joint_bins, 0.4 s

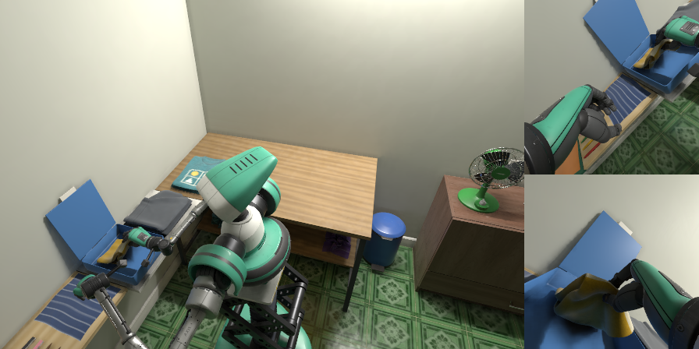R joints 73 13 -94 89 -27 -81 100, 623 57 123, 80 -3 -59, 59 -2 81, 5, tips 17 35 125, 22 54 127, 8 54 128, -12 45 121, -28 49 109. L joints -18 81 43 121 84 -67 11, 464 356 230, 8 -3 -100, -96 26 -8, 26, tips 15 -26 125, 21 -68 125, 4 -67 125, -13 -68 122, -28 -70 109. Torso joints 230. Base. Camera -322 727 1238, 28 -74 -61, -94 -33 -3

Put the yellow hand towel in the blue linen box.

126 129 128 134 128 124 125 0 128 128 128 128 128 128 128 128 128 128 128 128 128 128 128 128 128 128 128 128 128 128 69 128 128 128 128 128 128 128 128 128 128 128 128 128 128 128 128 128 128 128
